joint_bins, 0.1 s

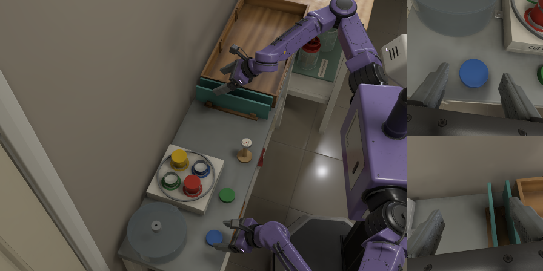R joints 134 78 44 128 31 72 51, 545 -332 188, 72 -13 -68, -18 -98 0, 94. L joints 107 72 48 133 13 49 62, 495 206 64, 69 -24 -68, -32 -95 0, 73. Torso joints 761. Camera 490 764 1395, 6 -57 -82, -100 -10 -1

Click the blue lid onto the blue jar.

128 127 128 128 128 128 129 255 124 123 129 123 125 126 133 197 128
